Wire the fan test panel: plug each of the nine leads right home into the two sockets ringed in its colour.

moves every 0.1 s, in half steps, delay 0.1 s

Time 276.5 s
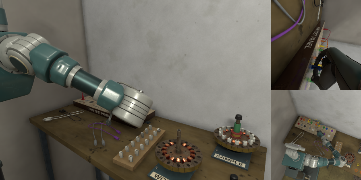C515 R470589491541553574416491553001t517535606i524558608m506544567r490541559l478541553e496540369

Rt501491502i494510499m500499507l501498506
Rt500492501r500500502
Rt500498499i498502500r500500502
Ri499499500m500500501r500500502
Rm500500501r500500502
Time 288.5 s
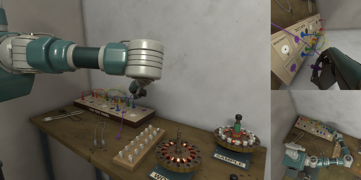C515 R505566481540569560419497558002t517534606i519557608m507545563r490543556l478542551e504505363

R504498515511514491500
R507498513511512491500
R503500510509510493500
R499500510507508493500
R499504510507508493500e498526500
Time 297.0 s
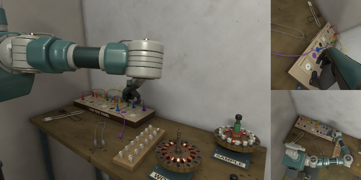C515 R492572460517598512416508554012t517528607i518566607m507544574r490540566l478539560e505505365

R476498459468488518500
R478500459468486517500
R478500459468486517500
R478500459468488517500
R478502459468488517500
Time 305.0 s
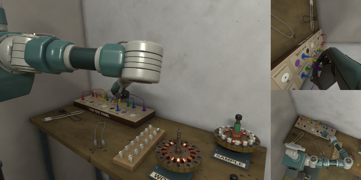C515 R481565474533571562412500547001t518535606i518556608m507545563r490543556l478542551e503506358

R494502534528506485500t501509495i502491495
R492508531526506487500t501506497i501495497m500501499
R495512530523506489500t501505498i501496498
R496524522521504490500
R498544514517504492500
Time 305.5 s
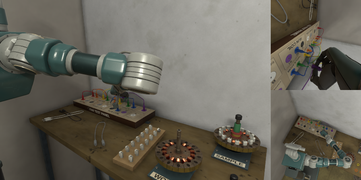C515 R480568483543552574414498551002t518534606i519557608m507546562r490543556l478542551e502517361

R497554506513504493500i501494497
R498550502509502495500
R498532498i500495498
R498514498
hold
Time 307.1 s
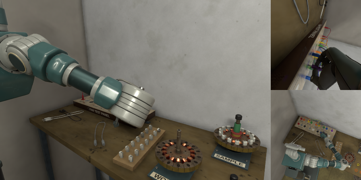C515 R480586484545547576415497553002t518534606i518557608m507546562r490543556l478542551e496535360

R496506498491500505500
hold
R498502498498500502500t501505498i501494497
Rt501506497i501493496
Rt501508496i502492495
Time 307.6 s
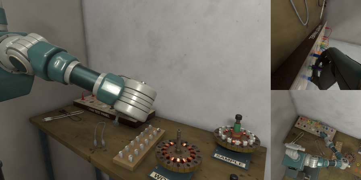C515 R480587483544552574415496553002t518534606i518557608m507546562r490543556l478542551e498532362

Rt501511495i502489494m500499501
R498504498t503518490i504483489m500499502r500500501l501499501
R500508496t503521487i504481486m500499501
R500512496t504523485i505478484
R500514496t504524484i506477483r499500499
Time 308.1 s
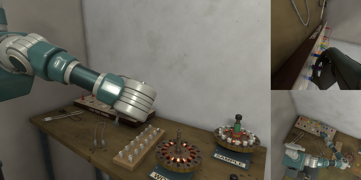C515 R480588483543551574415496553001t518535606i519557608m507545564r490543557l479541552e498532362

R500518496l500500499
R502520496i506477482m500501499
R502520496
R502522496
hold
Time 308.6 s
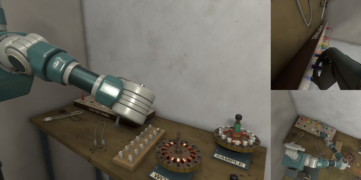C515 R480589483543551574415496552000t517536606i518557608m507545563r490542556l478541551e497534362

hold
R500514498
R500506498
R498500498
R498496500
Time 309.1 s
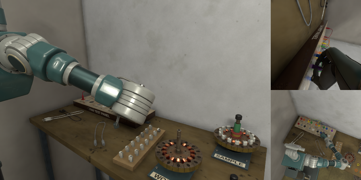C515 R480589483543552574415496553000t517536606i518557608m507545563r490542556l478541551e497533362

hold
hold
Rt503521486i505479484r500501500
Rt503523483i505477482
Rt503521485i505479484
Rt503523483i505477482
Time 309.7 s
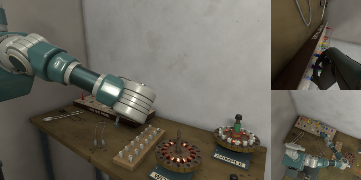C515 R480589483544552574415496553001t518536606i519557608m507545563r490543556l478541551e497533362

Rt502518488i504481487
Rt500507497i501493497
Rt500499500i500501500
Rt500498500
R498500500t500498500i500502500
Rt500497500i500502500
Rt500494501i499506499m500499502r500499501l500499501
Rt500495500i499507499m500499505r500500503l501498503
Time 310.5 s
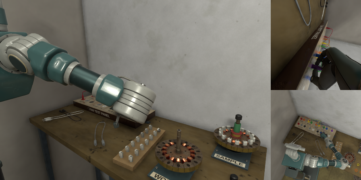C515 R480589483544552574415497553006t517532606i518560609m507545563r490543556l478541551e497533362

Rt500498500i499504499m500499506r500498506l501498505
Ri500501500m500500506r500499503
Rm499500506r500497504
Rm499499505r500498504l500501503
R494498495
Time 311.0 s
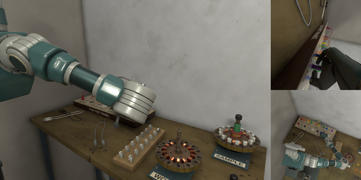C515 R480589483544552574415497553011t518529606i518565608m506544572r490540562l479539556e497533362

R489496487l500500503
R484490478m500500501r500501501
R483474476498500502500r500501501
R483456476494500503500r500501501
R488436483489500505500
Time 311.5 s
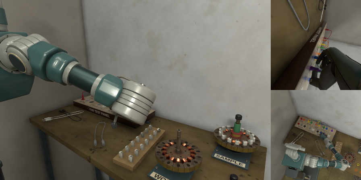C515 R477585479543553573415496553010t518529606i518566608m506543574r490540565l478539559e498528358

R491426489487500507500e522426500
R495436493489500507500
R495456493491498505500
R496476496
R496492498498500502500
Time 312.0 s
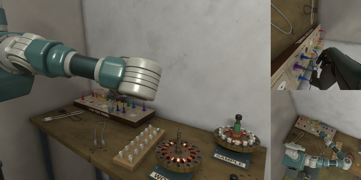C515 R476571476540561568415497553010t518529606i518566608m506543574r490540566l478539559e502515358

hold
hold
R494498495496498500500t500497500i500502500
R493498489490494501500t499491500i499508500
R492498481482488502500t498486502i498513501
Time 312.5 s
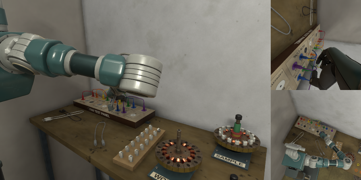C515 R476570475539564567415498552012t518528606i518567608m506543574r490540566l478539559e502513358

R491498475473486503500t497484509i498516509
R485498470470484503500t497488510i498513510
R482500466466480502500t498493507i499507507e505480509
R482500464466480502500t500497503
R484498464466482502500
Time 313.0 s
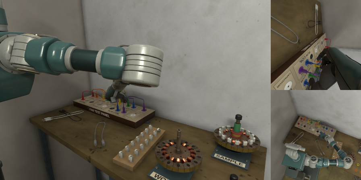C515 R473571467528580553408507538040t514509616i515586618m506543574r490540566l478539559e503507360

R484498462464482502500
R484498460464482500500t500499500
R483502458466482500500t500499500
R483506458466482500500
R483514458464482502500
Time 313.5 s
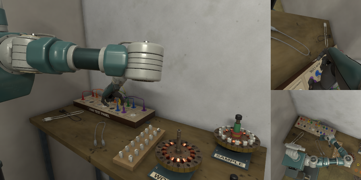C515 R468572456520593529403515518041t515508617i515585618m506543574r490540566l478539559e505507365

R483522458464482502500
R483528456466482502500
R483528456466482502500
R483528456466482502500
R483528456466482502500
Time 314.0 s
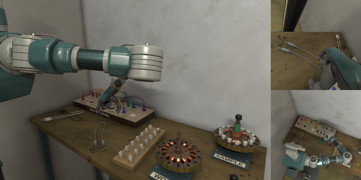C515 R464578443515599501401515496041t515508617i515585618m506543574r490540566l478539559e505509374

R483528456464482502500
R483528456464482502500
R481528458466482502500
R481530456466482500500
R484530460468482500500e493520543
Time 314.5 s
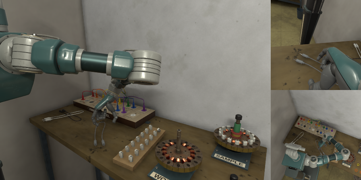C515 R460586431514595472403507475041t515508617i515585618m506543574r490540566l478539559e505515385

R486530464470482501500e493516543
R489528477476486499500e492518539
R493526489484492498500
R496516496492496499500
hold
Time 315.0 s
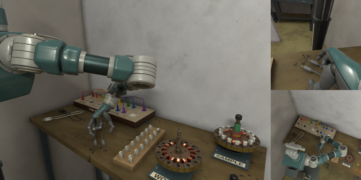C515 R458594424519587454407500463041t515508617i515585618m506543574r490540566l478539559e503519394

hold
R502500496502502496500
R511502491503504490500
R520502486506506485500
R524502483506506481500
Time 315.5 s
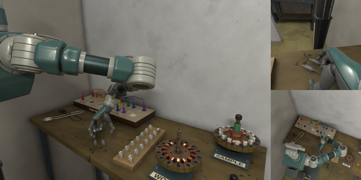C515 R459594423521586454407503464041t515508617i515585618m506543574r490540566l478539559e503519393

R520508484504506484500
R511516489503504490500
R497520494503502494500
R485518494
R471510491
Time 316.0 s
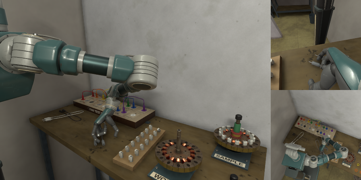C515 R463598419529585456407516468041t515508617i515585618m506543574r490540566l478539559e504518388

R463504486
R463504486
R467504486i499504501
R477504491i499505501
Ri498507501
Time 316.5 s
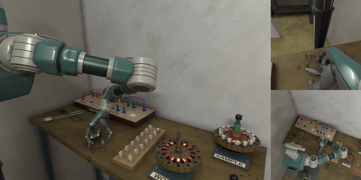C515 R456598417529585456406515468039t515508617i516581618m506543574r490540566l478539559e503520389

hold
Ri498508500
Ri498508500
hold
hold
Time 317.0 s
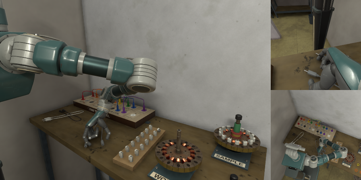C515 R455598417528585456406515468042t515508617i515587619m506543574r490540566l478539559e503520389

R498504498i498502500
Ri499501500
hold
Ri499500500
Rt500502497i499496496
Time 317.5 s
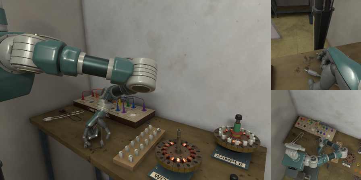C515 R455598417528585456406515468042t515508617i515588618m506543574r490540566l478539559e503520389

R500504498500500500500t501509489i501490489
R504504500498500502500t502512490i502487490
R506500501497502506500t502511493i502489494
R508498501497502510500t501509498i501490499
R508498497497502512500t501508499i501495500
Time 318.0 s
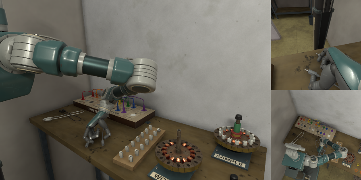C515 R456599417525586455406511469022t517521607i517573608m506543574r490540566l478539559e503520388

R508500497497500512500i501495500
R508500499497500510500t500501499i501495498m500500499r500500499
R506500501497502508500t499494500i500498500m500501500r500500501
R504500500498502504500t500499500i500499500
R500500498498500502500t500504499i500495499r500500499
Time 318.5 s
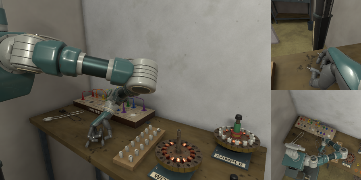C515 R459599416516586452405501470016t517524606i518566607m506544574r490540566l478539559e503521387

Rt501515496i502487494m500500497r500500497l501500498
R498504500t501502500i500501500m500500501r500500499l501500500
R498508500500500500500t500498501i499505502m500500501r500500501l500500501
R498512500
R498514500
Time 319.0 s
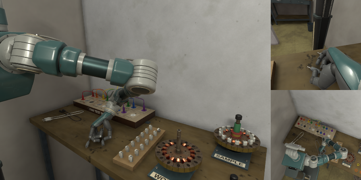C515 R459600416516586451405500469010t517529606i518565607m506544574r490540565l479539559e503521387

R498514500
R496512498
R496508498e499500506
hold
R498504498t500500501
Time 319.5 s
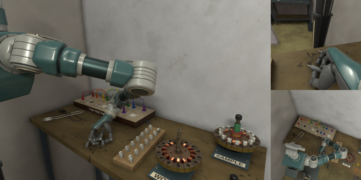C515 R459603416516586451405500469012t518528606i518565607m506544574r490540566l478539560e503522389

hold
hold
R498504500t499505501i500496501
R498504502
Ri500495500
R498504500t499503500i500495500
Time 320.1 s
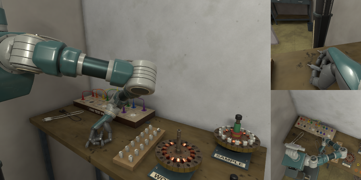C515 R459603417516586451405500469006t518532607i518562608m506544574r490540566l478539560e503522389

Ri501495500
Rt499502500i501495500
Ri501495500
Rt499501499i500498499l501500499
Rt499504498i500496498m500500497r500500497l501500497
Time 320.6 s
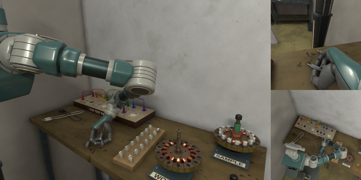C515 R458603417516586451405500469003t519533606i519557607m506544574r490540566l479539559e503522389

hold
Rm500500497r500500497
R500496500m500500497r500500497l500500498
R500488500
R498482498m500500497r500500497l500500498
R496480498t500501499i500498499m500500497r500501498l500501498
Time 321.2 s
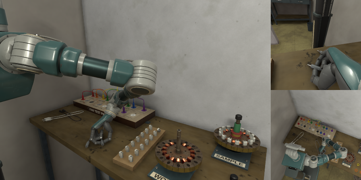C515 R459602417516586451405500469002t518534606i518557607m506544569r490540561l479539556e503521388

R496478500m500500498
R498476500l500501500
R498474500m500500501r500501500
R498476500
R498486500
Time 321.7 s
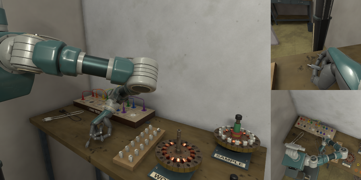C515 R459596417516586451405500469002t518534606i518558608m506544567r490541560l478541554e504519386

hold
hold
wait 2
R496500498
hold
hold
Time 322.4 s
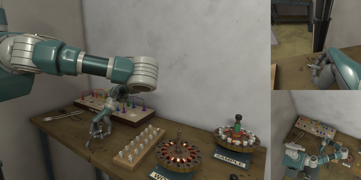C515 R459595416516586451405500469002t518534606i518558608m506544568r490542560l478541554e504519386

R496500500
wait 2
R498480502t500503499i501495498
R495460506504502500500t500504499m500500498r499501498l500500498
R487452523512506499500m500500497l500501498
R479454542520510498500t501505498i501495498r500501497
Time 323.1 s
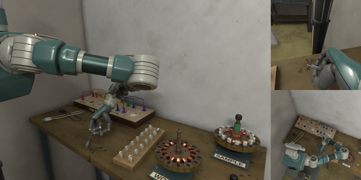C515 R458588419515588455404501471002t517534606i519557608m506544566r490542558l478541553e505516384

R471462561528512499500m500501497l500501498e504478504
R466470573532514498500
R463472578535516496500
R463472580537516496500t501506497i501495497
R463470580537516496500t501505498
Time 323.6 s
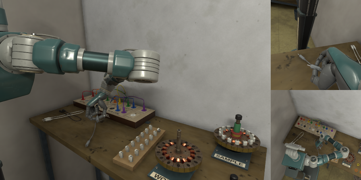C515 R449580439513597480402511486002t518534606i519557608m506545563r490543556l478542551e505512388

R460470584537514496500t501506497i501494497
R458468588537514496500t501507497i501493497
R457468592537516496500t501508496i501492496e496490538
R457468594537516496500t501509495i501491495e493488543
R457470594537514496500t501511495i502490494
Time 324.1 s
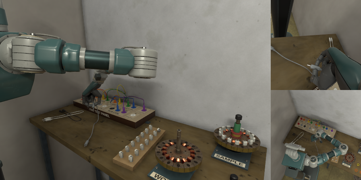C515 R439571464517598510401516504001t518534606i519556608m506545563r490543556l478542551e504510398

R455474596537514496500
R455480598537514494500
R455488598539514494500
R455494598539516496500
R455498598537516496500
